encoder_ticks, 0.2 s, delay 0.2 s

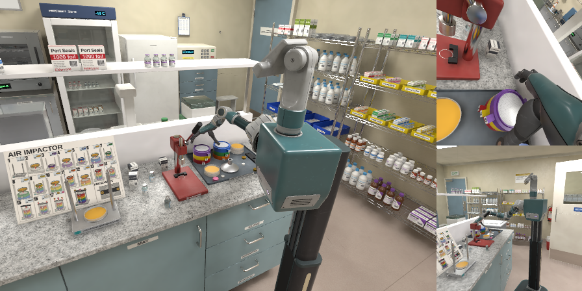R joints -43 46 72 82 76 -74 -34, 199 -693 131, -2 2 -100, 96 -29 -2, 96, tips 15 -32 110, 21 126 111, 4 126 112, -13 127 108, -30 122 87. Torso joints 838. Base. Camera 370 620 789, -17 -88 -45, -99 16 5
1563,2568,2872,2985,2914,1211,1657,96,15,-32,110,21,126,111,4,126,112,-13,127,108,-30,122,87,838,0,0,2048

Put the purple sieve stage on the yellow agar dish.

1598,2597,2835,2889,2914,1245,1601,96,15,-32,110,21,126,111,4,126,112,-13,127,108,-29,122,87,838,0,0,2048
